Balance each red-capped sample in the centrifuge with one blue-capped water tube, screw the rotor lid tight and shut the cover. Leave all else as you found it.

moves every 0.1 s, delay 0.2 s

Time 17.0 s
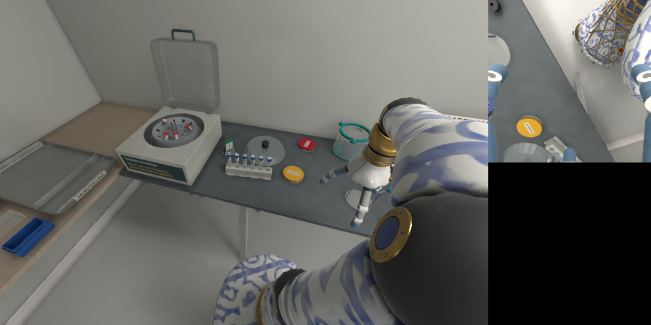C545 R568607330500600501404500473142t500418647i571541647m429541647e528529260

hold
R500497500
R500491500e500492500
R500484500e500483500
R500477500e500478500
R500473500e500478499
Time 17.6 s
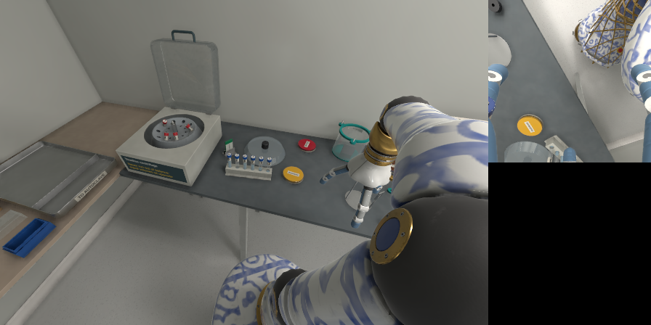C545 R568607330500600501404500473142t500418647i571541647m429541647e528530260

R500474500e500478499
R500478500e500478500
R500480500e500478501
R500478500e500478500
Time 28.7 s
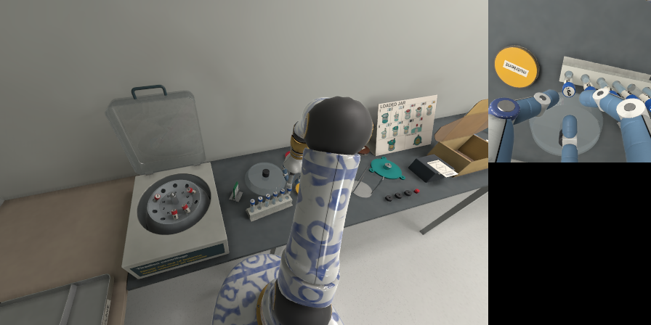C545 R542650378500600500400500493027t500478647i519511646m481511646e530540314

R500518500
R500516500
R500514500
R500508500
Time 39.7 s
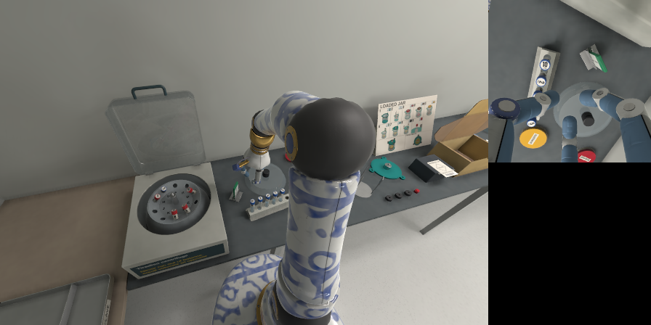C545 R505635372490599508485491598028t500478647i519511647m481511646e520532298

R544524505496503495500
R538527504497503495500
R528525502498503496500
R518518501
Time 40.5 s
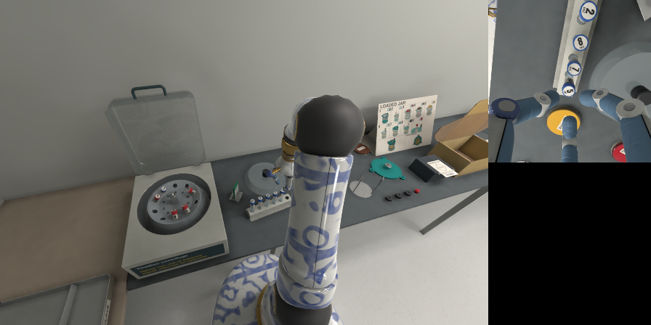C545 R535650375500600500492500600028t500478647i519511647m481511646e525538311

R500508500
R500517500
R500520500
R500518500
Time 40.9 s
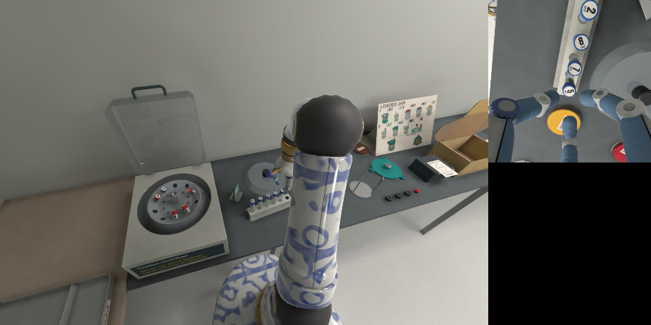C545 R534651375500600500492500600028t500478647i519511647m481511646e525538312

R500516500
R500513500500500500500
R500508500
hold
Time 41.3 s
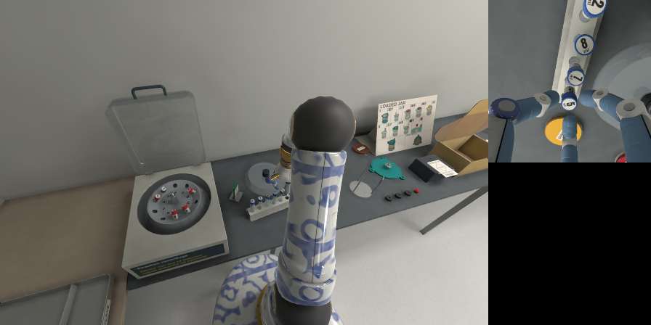C545 R535659375500600500492500600028t500478647i519511647m481511646e525541316

hold
Rt500503500i497499500m502499500
Rt500505500i495498500m503498500
Rm503498500
Rt500505500i495497500m504498500
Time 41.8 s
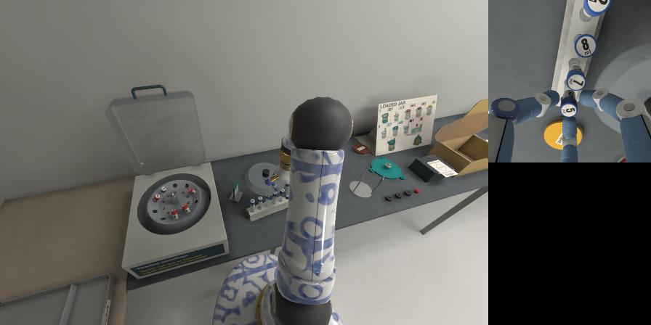C545 R535661375500600500492500600027t500479647i519510647m481511646e526542318

Rt500505500i495497500m504498500
Rt500505500i495497500m504498500
Rt500503499i496497498m503498499
Rt500508495i489493493m510494494
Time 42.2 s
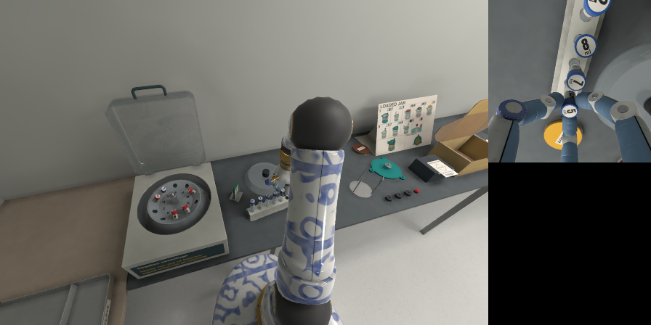C545 R535661375500600500492500600017t500484647i514508647m484509647e526542318

Rt500514492i482489487m518489489
Rt500516491i480488486m520489487
R500498500m519489488
R500489500i481489488
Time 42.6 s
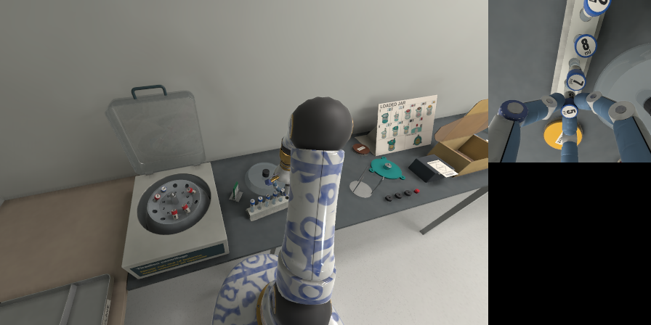C545 R535661375500600500492500600014t500485646i512507646m485508646e526542317

R500479500
R500468500t500513493i484491490m516491491
R500462500t500510495i487493492m513492493
R500455500t500511494i486492491m514492492
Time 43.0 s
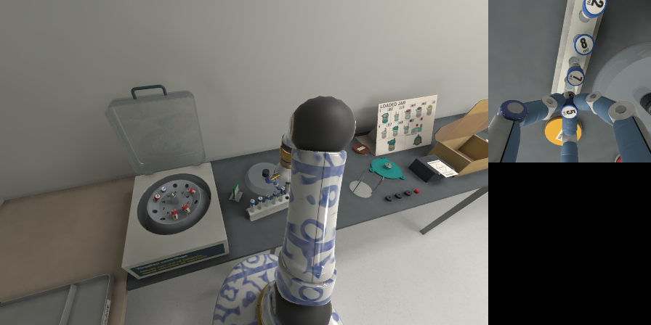C545 R534657375500600500492500600013t500486646i512507646m486508646e525540315

R500453500t500513494i484491490m516491491
R500460500t500515492i482490488m518489489
R501472500i481489488
R501486501
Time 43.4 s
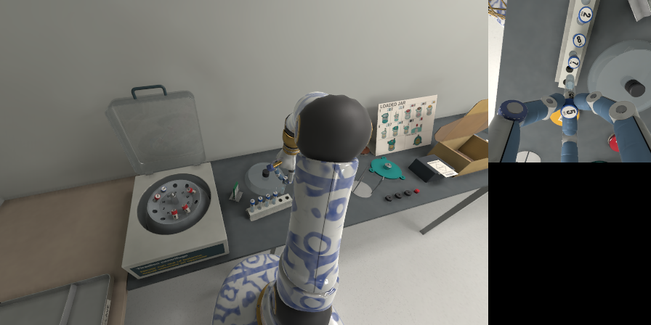C545 R534639375500600501492500600014t500486646i512507646m486508646e525535306

Rt500510495i487493493m513492493
R500500500
hold
R499499500
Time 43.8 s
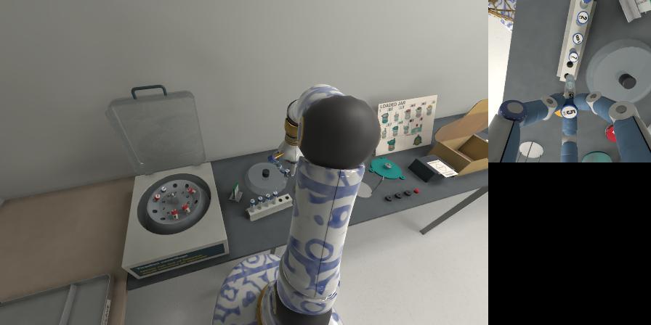C545 R535632375500600500492500600014t500486646i512507646m486508646e525534303

R493492499500500499500
R485482498500501497500
R474473496500501495500
R465468495500500494500
